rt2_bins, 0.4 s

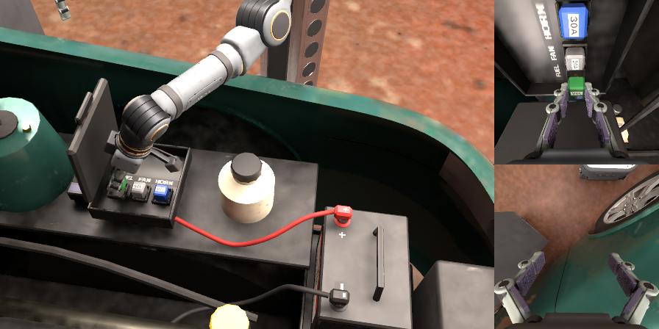R 532 -216 287, 0 0 -100, 0 100 0, 106. L 651 326 236, 31 -30 -90, 70 71 1, 27. Camera 767 950 1086, -34 -47 -81, -81 59 0

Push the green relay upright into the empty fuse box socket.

0 128 128 128 128 128 128 0 129 127 125 128 128 128 254
